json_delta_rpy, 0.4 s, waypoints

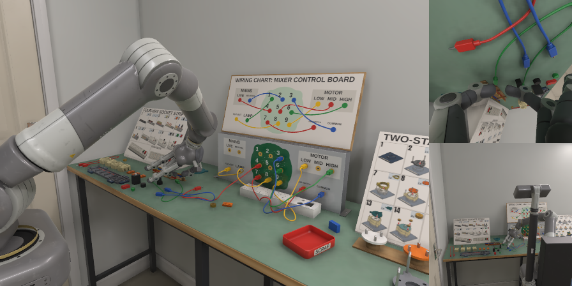R 648 246 46, 0 56 -83, -96 23 16, 16, tips 0 -21 158, 30 125 157, 0 19 160, -30 123 159. Base. Camera 47 -651 416, 65 73 -22, 75 -66 -1

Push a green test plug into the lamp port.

{"arm": {"position": {"x": 12.6, "y": 25.4, "z": -35.7}, "rotation": {"roll": 0.4, "pitch": 0.0, "yaw": -5.7}, "thumb": {"thumb_x": 0.0, "thumb_y": 0.1, "thumb_z": 0.1}, "index": {"index_x": 0.0, "index_y": -0.2, "index_z": 0.0}, "middle": {"middle_x": 0.0, "middle_y": -0.4, "middle_z": -0.1}, "ring": {"ring_x": 0.0, "ring_y": 3.1, "ring_z": -3.0}}, "base": {"forward": 0.2, "left": 0.0, "turn_left": 0.0}}
